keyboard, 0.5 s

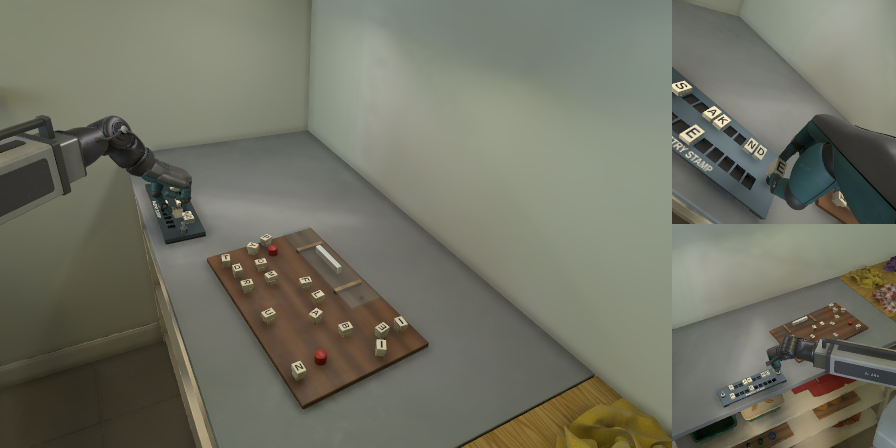R -337 579 937, 1 100 0, 87 -1 50, 2, tips 15 31 121, 16 64 122, 7 33 70, -8 29 64, -17 31 56. Base. Camera 654, 3 54 84, 100 -6 0

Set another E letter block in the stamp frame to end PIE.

> a13 f17 w5 e1 x2
